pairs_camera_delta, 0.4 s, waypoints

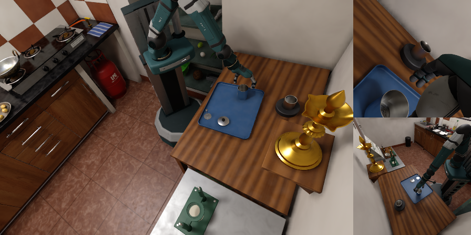R 383 -193 1069, 21 55 81, 85 31 -43, 80, tips 15 -1 125, 21 94 126, 4 94 125. Base. Camera 963, -20 -55 -81

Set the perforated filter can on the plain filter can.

position x=+3 y=+9 z=+14 rotation rx=-0.1 ry=-0.4 rz=-0.4 grip=-8 thumb thumb_x=+0 thumb_y=+4 thumb_z=+0 index index_x=+0 index_y=-3 index_z=+0 middle middle_x=+0 middle_y=-5 middle_z=+0 | base forward=+0 left=+0 turn_left=+0.0
